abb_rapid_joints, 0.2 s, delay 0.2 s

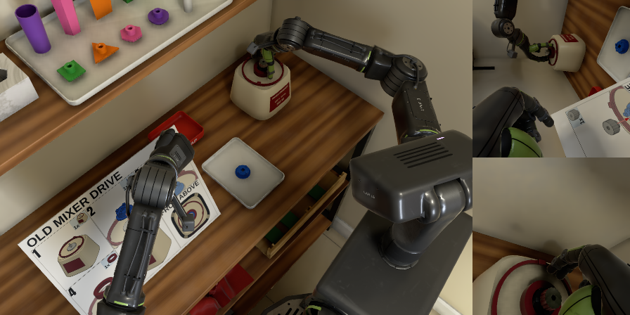R joints 75 60 -66 85 53 -76 52, 590 -425 152, 1 1 -100, 88 -47 1, 77, tips 15 1 125, 24 92 126, 6 93 125, -10 40 66, -22 39 60. L joints 82 40 -55 110 81 -67 -43, 517 61 304, 68 -8 -73, 11 99 0, 31, tips 15 -15 124, 15 -78 126, 6 -44 74, -10 -40 66, -21 -39 60. Torso joints 436. Base. Camera 65 409 1144, 33 -44 -84, -79 -61 1
T_ROB_R: MoveAbsJ [75.4,59.6,-66.1,85.0,52.7,-76.5,52.4], vmax, fine, tool0;
T_ROB_R: g_MoveTo 76.7;
T_ROB_R: Set_thumb [15.1,0.9,124.7];
T_ROB_R: Set_index [23.7,92.3,125.6];
T_ROB_R: Set_middle [6.0,92.9,125.3];
T_ROB_R: Set_ring [-10.0,39.9,65.9];
T_ROB_R: Set_little [-21.6,39.0,60.0];
T_ROB_L: MoveAbsJ [81.9,39.7,-55.1,109.7,80.7,-66.8,-43.3], vmax, fine, tool0;
T_ROB_L: g_MoveTo 31.0;
T_ROB_L: Set_thumb [15.1,-15.1,124.4];
T_ROB_L: Set_index [15.1,-78.5,125.5];
T_ROB_L: Set_middle [6.2,-43.7,74.2];
T_ROB_L: Set_ring [-9.6,-40.4,66.3];
T_ROB_L: Set_little [-21.3,-39.0,59.5];
Set_torso [435.6];
Set_base [0.0,0.0,0.0];

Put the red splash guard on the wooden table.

T_ROB_R: MoveAbsJ [74.4,59.6,-66.2,85.0,52.1,-75.5,52.9], vmax, fine, tool0;
T_ROB_R: g_MoveTo 77.0;
T_ROB_R: Set_thumb [15.2,0.7,124.8];
T_ROB_R: Set_index [23.7,92.4,125.6];
T_ROB_R: Set_middle [6.0,93.0,125.3];
T_ROB_R: Set_ring [-10.3,40.2,66.1];
T_ROB_R: Set_little [-21.3,39.0,60.1];
T_ROB_L: g_MoveTo 31.1;
T_ROB_L: Set_thumb [15.3,-15.7,124.3];
T_ROB_L: Set_index [15.1,-78.6,125.5];
T_ROB_L: Set_middle [6.5,-43.7,74.5];
T_ROB_L: Set_ring [-9.7,-40.7,66.4];
T_ROB_L: Set_little [-21.1,-39.0,59.7];
Set_base [-0.3,0.2,0.0];
